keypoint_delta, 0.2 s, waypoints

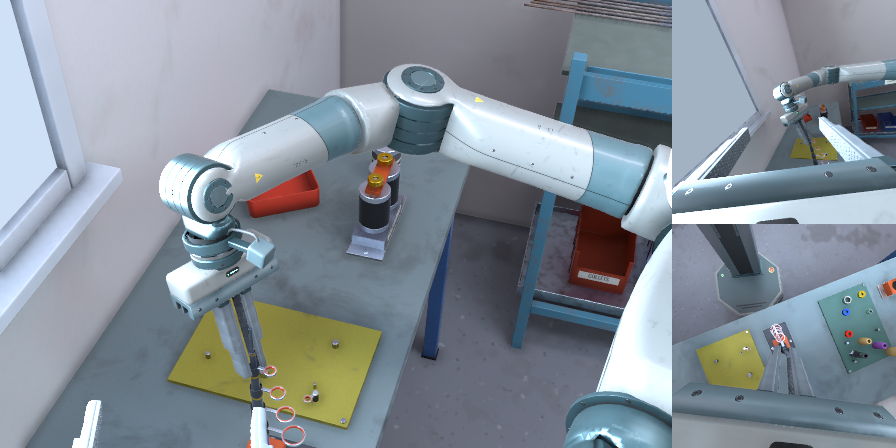R -113 871 694, 17 96 -20, -75 -1 -66, 12. L -137 616 424, -10 17 98, 98 17 7, 128. Base. Camera 1097, 0 67 74, 100 0 0

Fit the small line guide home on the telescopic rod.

R499514499490500495509500511 L498501501500499499500500499 B500500500
